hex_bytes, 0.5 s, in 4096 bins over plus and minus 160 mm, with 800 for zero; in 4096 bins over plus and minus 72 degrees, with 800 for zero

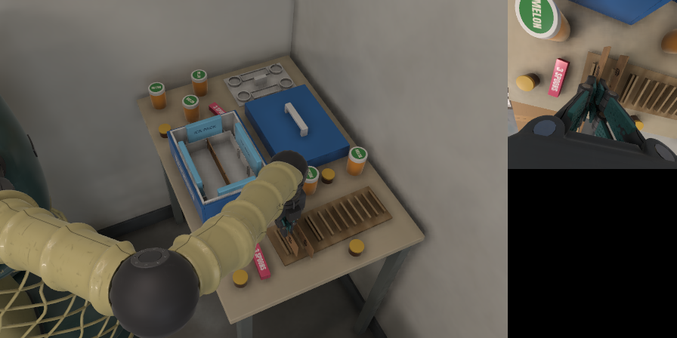R 79 1063 633, 1 100 0, 91 -1 42, 2. Base. Camera 1161, 0 79 61, 100 0 0

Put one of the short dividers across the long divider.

C0F6FB4677FC805B5AFFF800800800
